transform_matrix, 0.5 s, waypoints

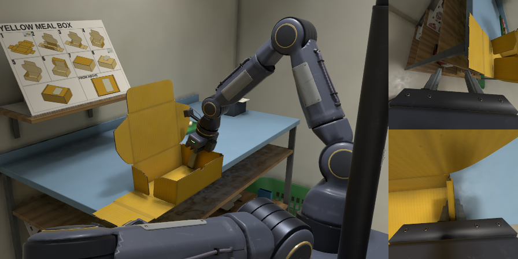R 540 -237 844, 37 0 -93, 1 -100 0, 9. L 420 161 786, 58 -55 -60, 1 -74 68, 56. Base. Camera -161 714 1346, 56 -77 -31, -80 -59 1
right matrix: 0.928 0.006 0.372 0.540 0.006 -1.000 0.002 -0.237 0.372 0.000 -0.928 0.844; gripper: 0.009
left matrix: 0.815 0.005 0.579 0.420 0.394 -0.737 -0.549 0.161 0.424 0.676 -0.603 0.786; gripper: 0.056
base: 0.000 0.000 0.000

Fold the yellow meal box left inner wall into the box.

right matrix: 0.926 0.010 0.378 0.539 0.008 -1.000 0.007 -0.237 0.378 -0.003 -0.926 0.833; gripper: 0.000
left matrix: 0.824 0.007 0.566 0.437 0.387 -0.738 -0.553 0.149 0.414 0.675 -0.611 0.856
